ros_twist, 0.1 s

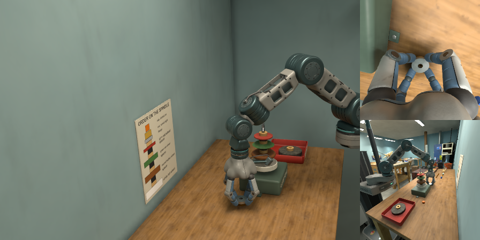R 555 344 28, 0 0 -100, 42 91 0, 38, tips 0 -27 157, 29 0 157, 0 30 157, -28 0 157. Base. Camera 217 1485 724, 41 -86 -32, -91 -41 -8

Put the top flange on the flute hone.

twist: {linear: {x: -0.008, y: -0.012, z: 0.090}, angular: {x: 0.00, y: 0.00, z: 0.00}}
gripper: {position: 0.023}
thumb: {thumb_x: 0.000, thumb_y: 0.000, thumb_z: 0.000}
index: {index_x: 0.000, index_y: 0.000, index_z: 0.000}
middle: {middle_x: 0.000, middle_y: 0.000, middle_z: 0.000}
ring: {ring_x: 0.000, ring_y: 0.000, ring_z: 0.000}
cmd_vel: {linear: {x: 0.000, y: 0.000}, angular: {z: 0.00}}
